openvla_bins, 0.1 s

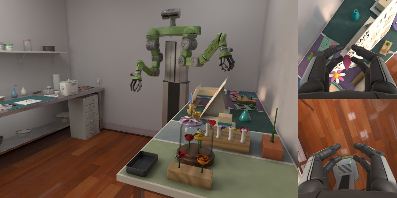R -133 -87 1847, -19 97 -11, -75 -7 65, 31, tips 18 -24 146, 18 23 147, -18 23 147, -18 -23 147. L 616 -235 1525, 18 98 -9, -96 16 -23, 17, tips 18 17 146, 18 -16 145, -18 -18 147, -18 17 146. Base. Camera 437, 1 -98 -22

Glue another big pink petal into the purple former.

128 128 128 128 128 128 64 128 128 128 128 128 128 128 128 128 128 128 128 128 128 128 128 128 128 33 128 128 128 128 128 128 128 128 128 128 128 128 138 125 127
